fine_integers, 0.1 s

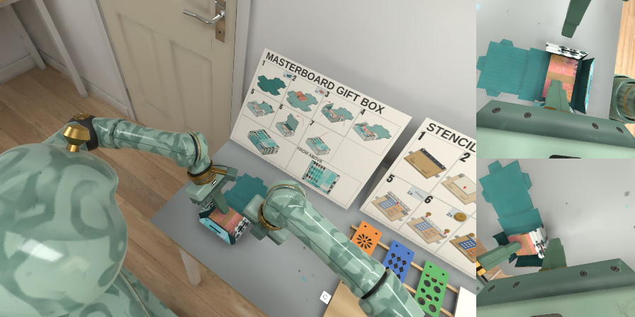R 450 -94 46, 1 20 -98, -2 -98 -20, 0. L 451 11 30, -1 -51 -86, -100 0 1, 0. Base. Camera 176 -185 748, 49 30 -82, 59 -81 6
45020,-9404,4611,-29383,284,-165,0,45088,1097,3028,19217,-19154,5178,0,0,0,0

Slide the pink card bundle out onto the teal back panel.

45092,-9420,4548,-29380,242,-156,0,45155,1032,3183,19296,-19207,5026,0,-2,2,2
